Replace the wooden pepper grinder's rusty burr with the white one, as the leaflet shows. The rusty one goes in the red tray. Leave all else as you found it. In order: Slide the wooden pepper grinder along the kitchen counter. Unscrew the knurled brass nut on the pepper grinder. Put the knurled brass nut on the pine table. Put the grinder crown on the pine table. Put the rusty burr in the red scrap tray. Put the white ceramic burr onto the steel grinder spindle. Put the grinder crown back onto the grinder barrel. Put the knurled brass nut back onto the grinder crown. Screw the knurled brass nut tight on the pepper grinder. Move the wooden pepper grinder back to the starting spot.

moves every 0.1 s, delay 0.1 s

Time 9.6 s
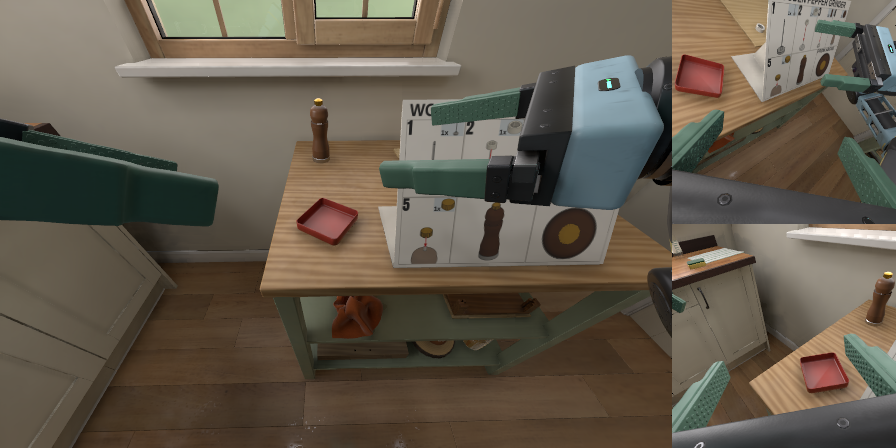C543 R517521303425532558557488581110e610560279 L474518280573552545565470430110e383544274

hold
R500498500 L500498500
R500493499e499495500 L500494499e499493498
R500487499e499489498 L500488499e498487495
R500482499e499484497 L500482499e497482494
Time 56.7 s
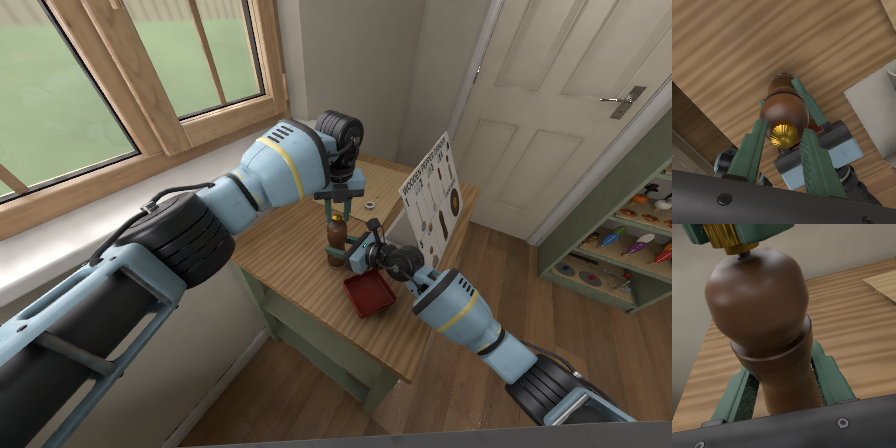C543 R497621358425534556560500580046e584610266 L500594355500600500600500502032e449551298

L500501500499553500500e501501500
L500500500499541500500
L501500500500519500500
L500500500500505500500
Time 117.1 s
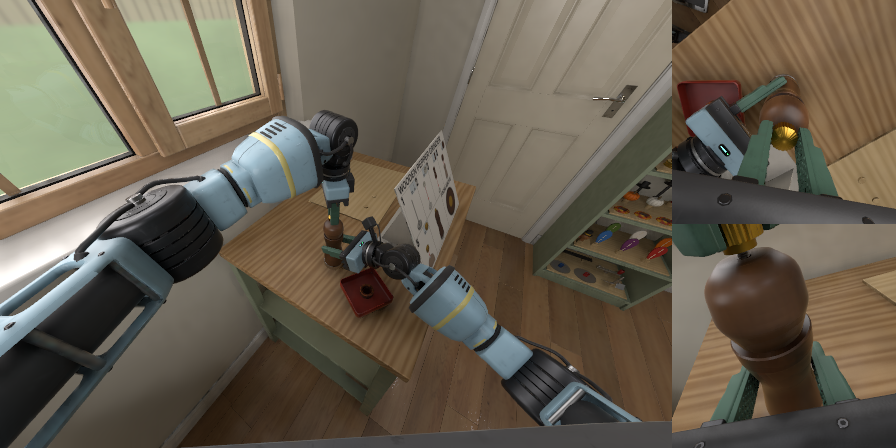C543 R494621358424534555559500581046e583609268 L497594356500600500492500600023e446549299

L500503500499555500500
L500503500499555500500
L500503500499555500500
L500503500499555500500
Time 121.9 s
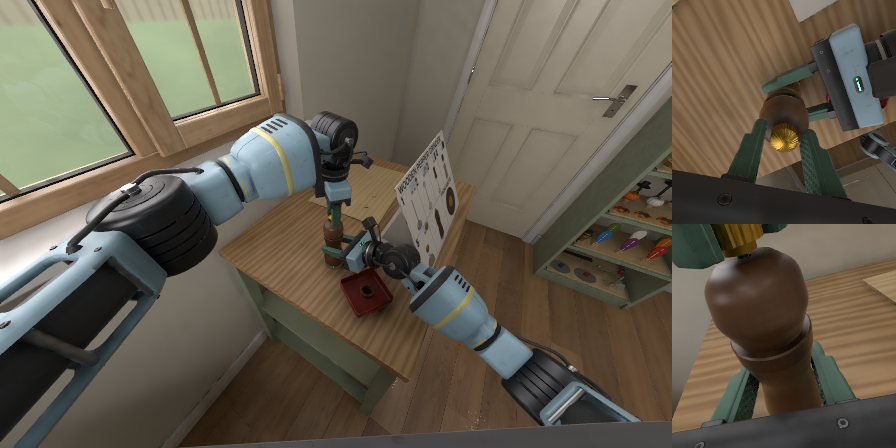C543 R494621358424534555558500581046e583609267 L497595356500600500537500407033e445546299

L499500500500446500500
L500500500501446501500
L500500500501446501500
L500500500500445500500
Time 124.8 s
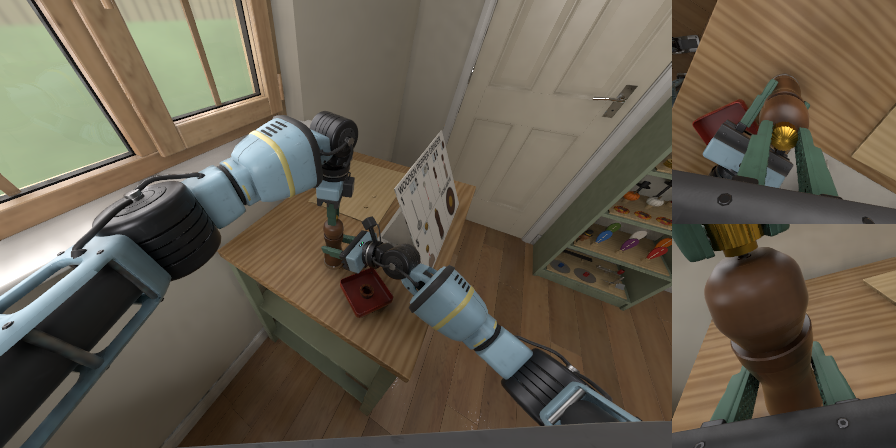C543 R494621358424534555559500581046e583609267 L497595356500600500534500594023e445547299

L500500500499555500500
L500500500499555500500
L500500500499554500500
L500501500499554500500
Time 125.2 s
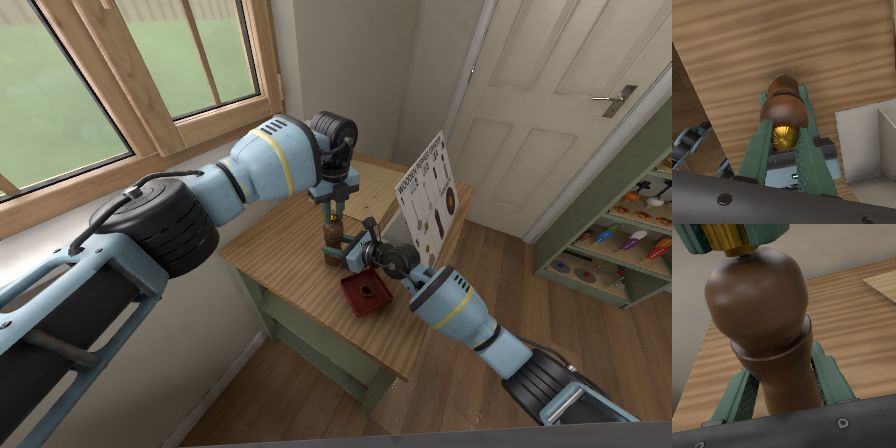C543 R494621358424534555559500581046e583609267 L497595356500600500592500539023e445546299

L500501500500555500500
L500501500500555500500
L500501501499554500500
L500501501499554500500
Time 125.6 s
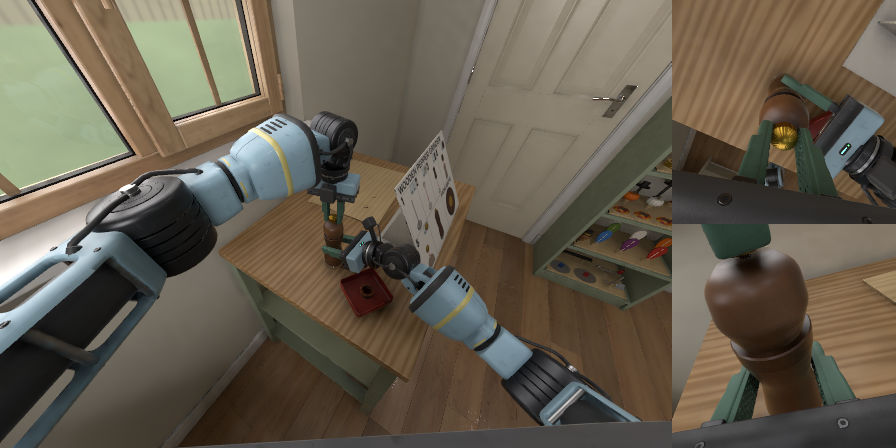C543 R494621358424534555559500581046e583609267 L497595356500600500591500458023e445546299

L500501500500555500500
L500501500500555500500
L500501500499554500500
L501501500499554500500
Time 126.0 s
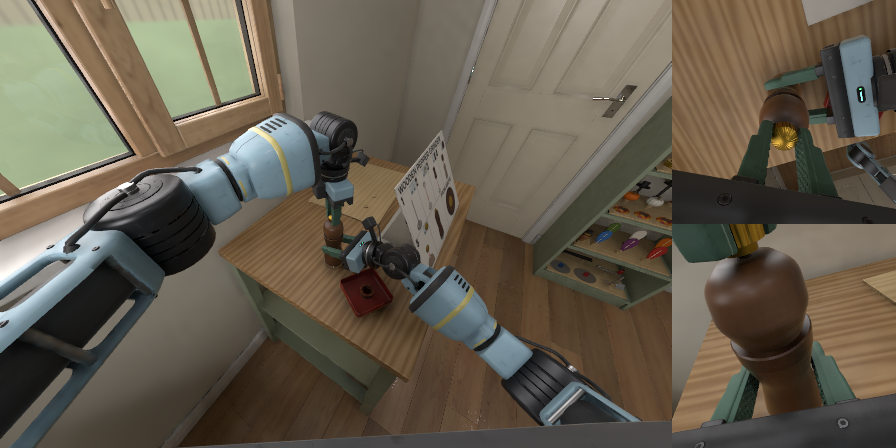C543 R494621358424534555559500581046e583609267 L497595356500600500531500405023e445545299

L501501500499554500500
L500501500499555500500
L500501500499555500500
L500501500499554500500
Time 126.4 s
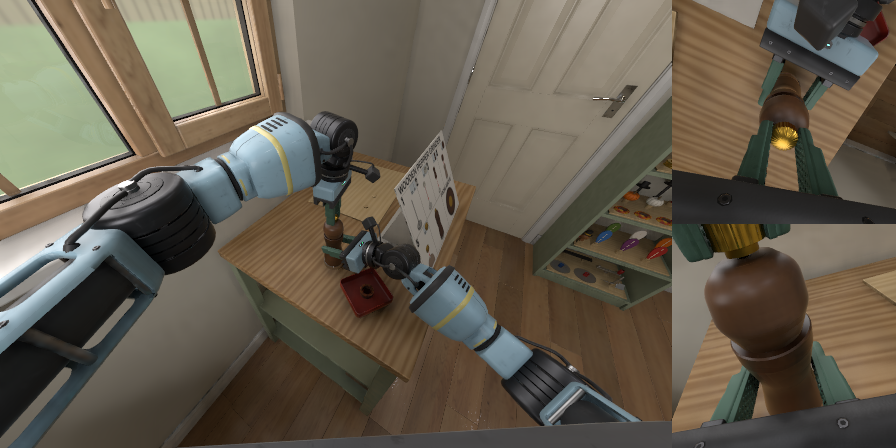C543 R494621358424534555559500581046e583609267 L497595356500600501451500413023e445545299

L500501500499554500500
L500501500499554500500
L500501500499555500500
L500501500499555501500
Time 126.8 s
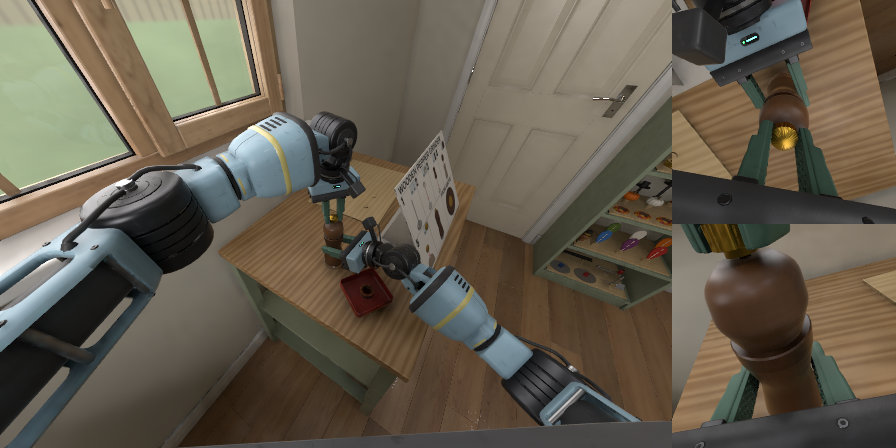C543 R494621358424534555559500581046e583609267 L497595356501600500403501477023e444544299

L500501500499554501500
L500501500499542500500
L500501500500520500500
L500501500500505500500
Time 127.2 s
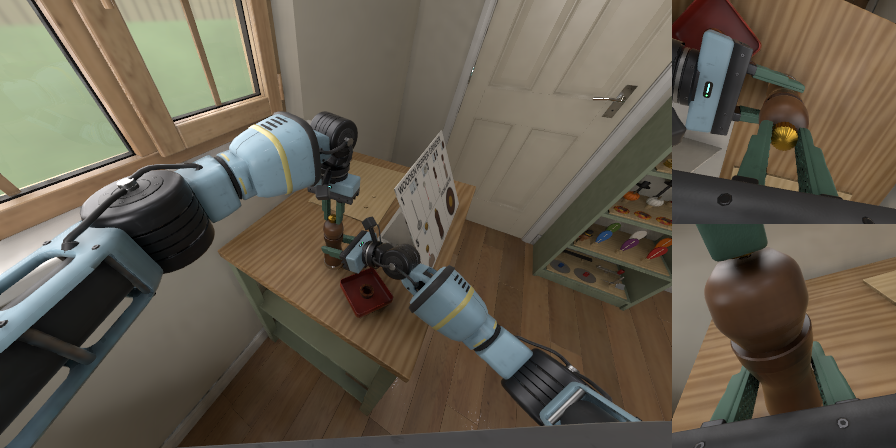C543 R494621358424534555559500581046e583609267 L497595356500600500413500550023e445544299

hold
hold
L500501500500499500510
hold
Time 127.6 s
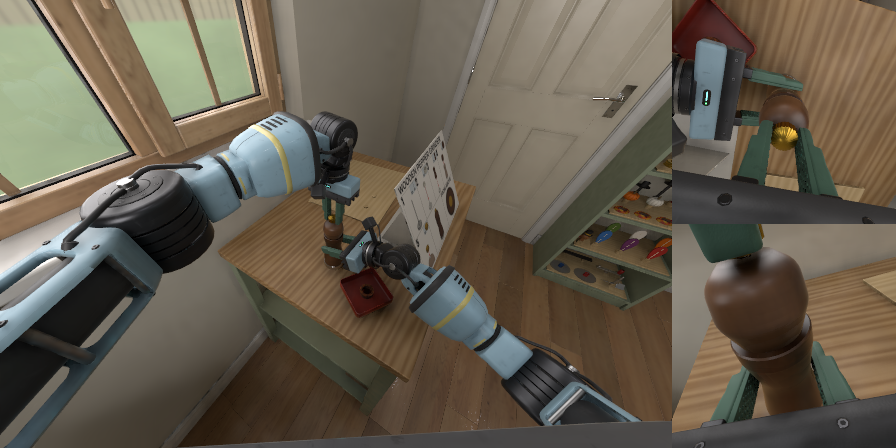C543 R494621358424534555559500581046e583609267 L497595356500600500416500554023e445544299

hold
L500500501500500500500
L500500500500488500500
L500500500500466500500
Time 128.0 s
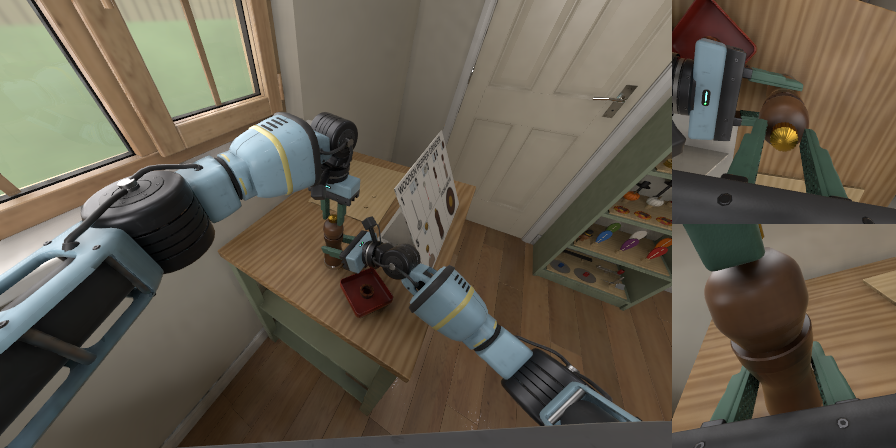C543 R494621358424534555559500581046e583609267 L497595356500600500415500552033e445544299

L499500500501450500500
L500500500501446500500
L500500500500446500500
L500500500500446500500e501504500
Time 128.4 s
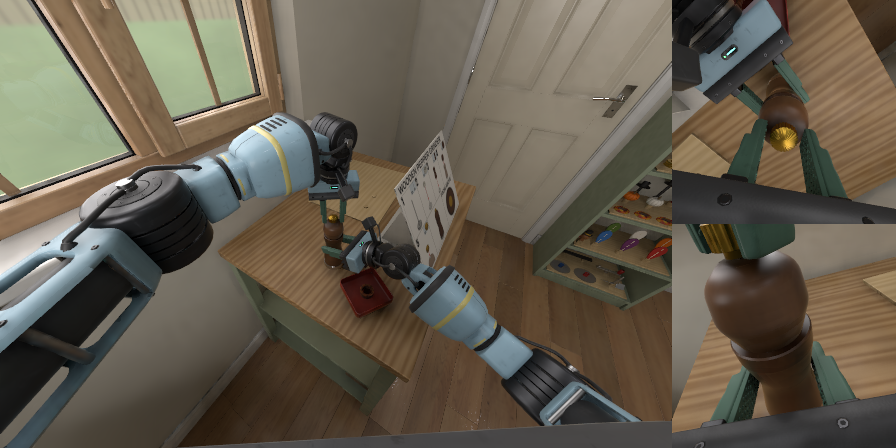C543 R494621358424534555559500581046e583609267 L497595356500600500402500482033e444544299

L500500500501445500500
L500500500500445501500
L500500500500446500500
L501500500501446500500
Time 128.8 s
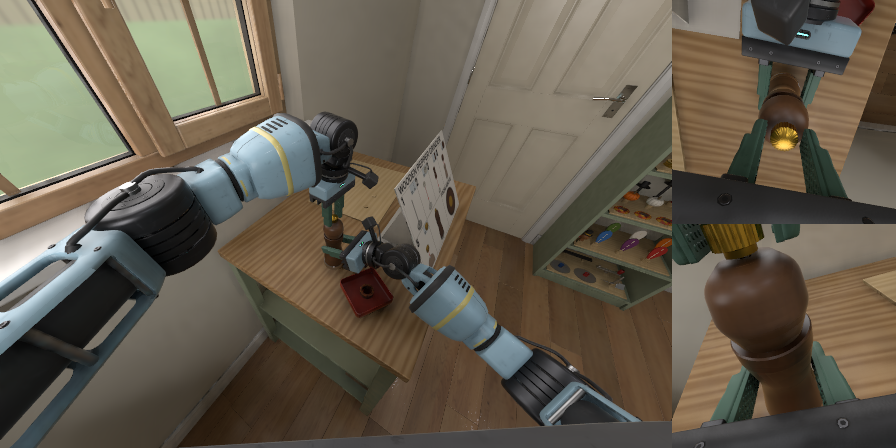C543 R494621358424534555559500581046e583609267 L497595356500600500447500415033e445545299

L499500501501446500500
L500500500500446500500
L500500500500445500500
L500500500501445501500
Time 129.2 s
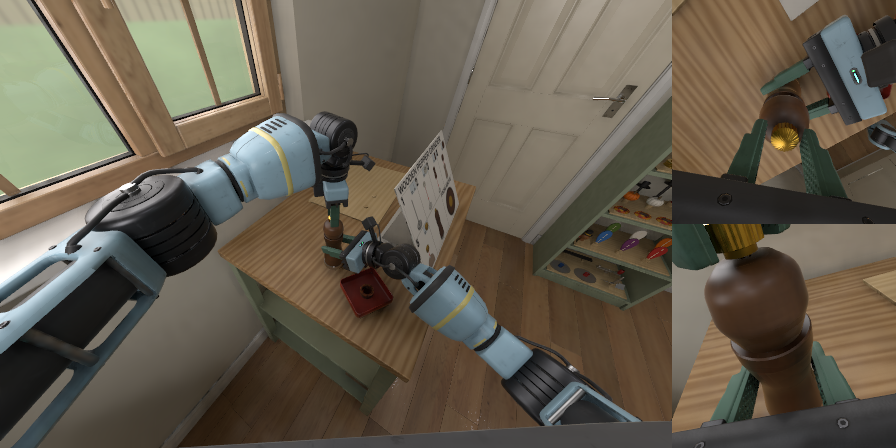C543 R494621358424534555559500581046e583609267 L497595356500600500527500404033e445545299

L500500500501446501500
L500500500501446500500
L500500500500446500500
L500500500500445500500
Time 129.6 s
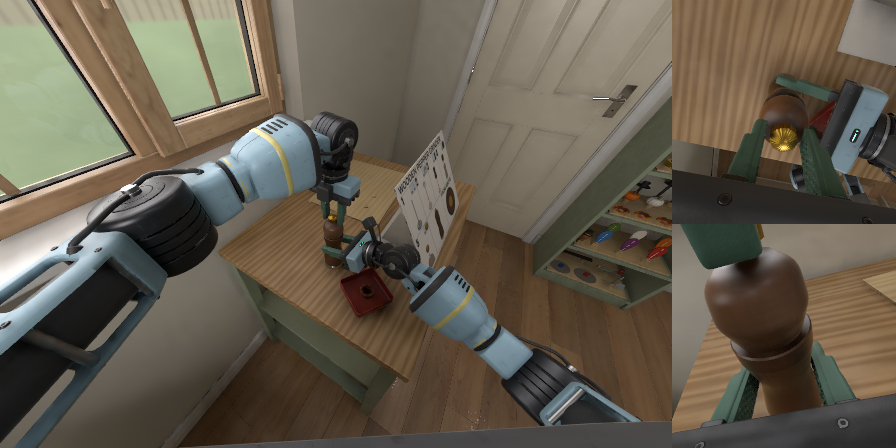C543 R494621358424534555559500581046e583609267 L497595356500600500589500455033e445546299

L500500500501446500500
L500500500501446500500
L500500500500446500500
L500500500500446501500
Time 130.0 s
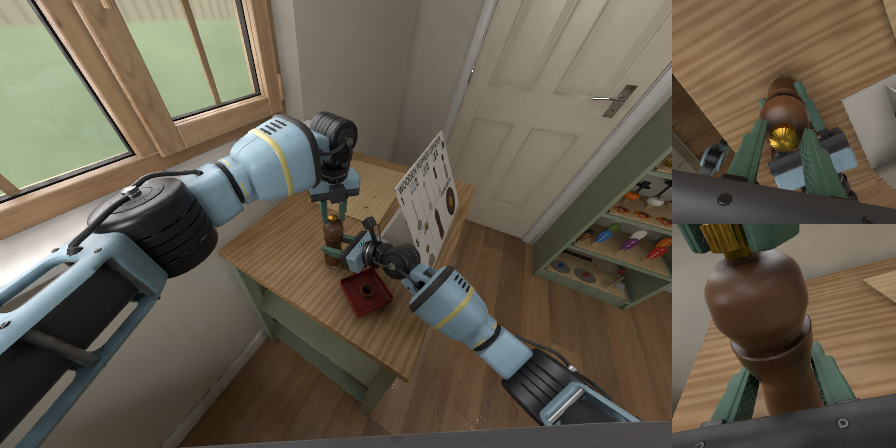C543 R494621358424534555559500581046e583609267 L497595356500600500594500535033e445546299

L500500500500445501500
L500500500501445500500e500506500
L500500500501446500500
L500500500500446500500
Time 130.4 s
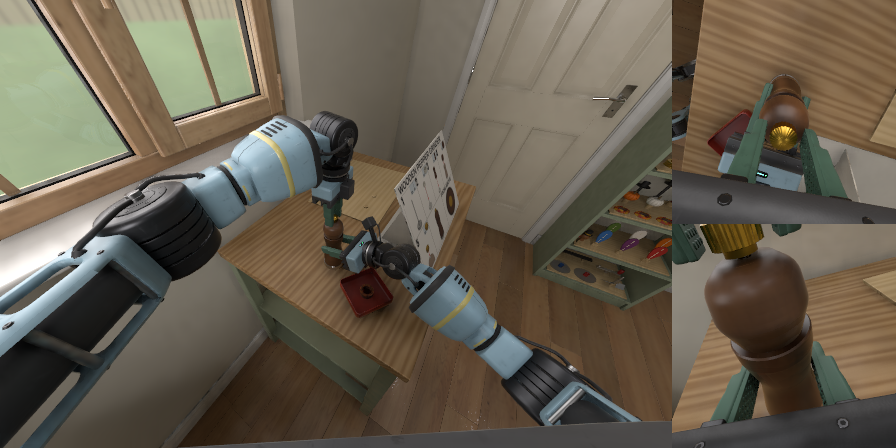C543 R494621358424534555559500581046e583609267 L497595356500600500538500593033e446547299

L500500500500446500500
L500500500501446501500
L500500500500458501500
L500500500500480500500
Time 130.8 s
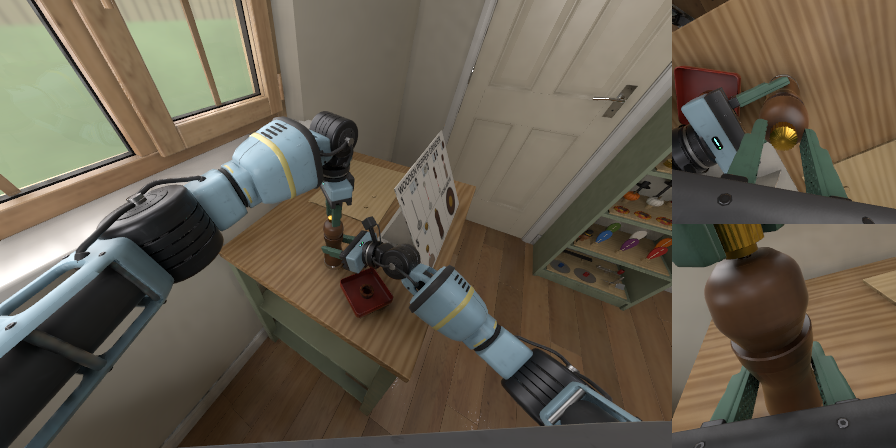C543 R494621358424534555559500581046e583609267 L497595356500600500460500592033e446549299

hold
hold
L500500500500500500467
hold
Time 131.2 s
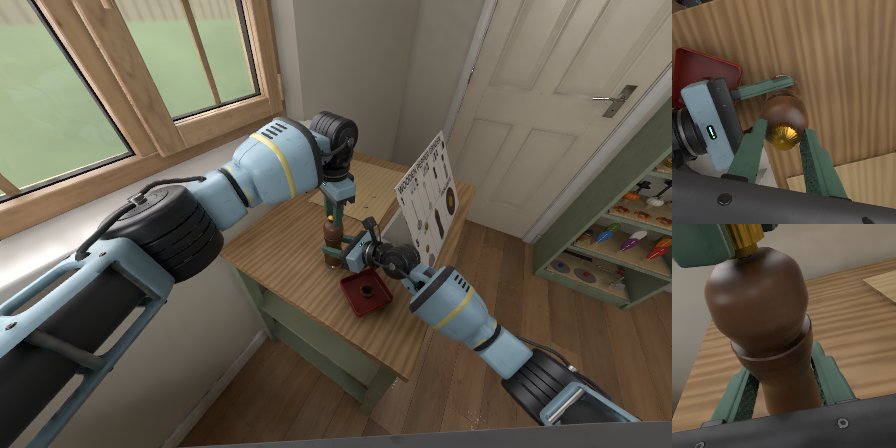C543 R494621358424534555559500581046e583609267 L497595356500600500451500587033e446549299

hold
hold
L500500500500504500500
L500501500500523500500
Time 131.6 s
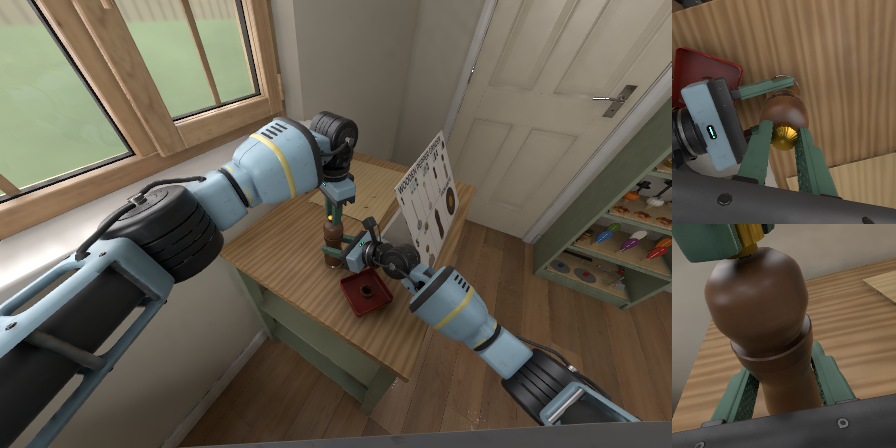C543 R494621358424534555559500581046e583609267 L497595356500600500451500587023e446549299

L500501500499543500500
L500501500499552500500
L500501500499554500500
L500501500499555499500
